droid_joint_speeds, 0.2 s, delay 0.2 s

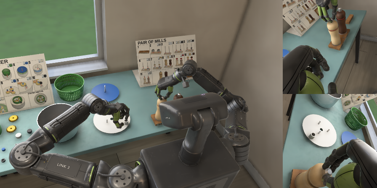R joints 70 42 -50 94 89 -82 -20, 512 -155 182, -1 0 -100, 42 91 -1, 8, tips 15 35 124, 24 57 125, 6 59 125, -10 40 60, -21 40 54. L joints 99 62 -87 123 108 -55 24, 370 104 218, -28 -28 -92, -71 70 0, 14, tips 18 -26 107, 17 -68 108, 6 -44 74, -10 -40 66, -22 -39 59. Torso joints 369. Base. Camera -336 341 1079, 68 -29 -67, -34 -94 6

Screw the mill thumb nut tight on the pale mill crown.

[0.11, -0.19, -0.25, 0.48, -1.23, -0.72, 2.43, 1.00, 0.000, 0.000, 0.000, 0.000, 0.000, 0.000, 0.000, 0.000, 0.000, 0.000, 0.000, 0.000, 0.000, 0.000, 0.000, 0.00, -0.01, 0.00, -0.01, 0.00, 0.00, 0.00, 0.85, 0.000, 0.000, 0.000, 0.000, 0.000, 0.000, 0.000, 0.000, 0.000, 0.000, 0.000, 0.000, 0.000, 0.000, 0.000, 0.000, 0.000, 0.000, 0.00]
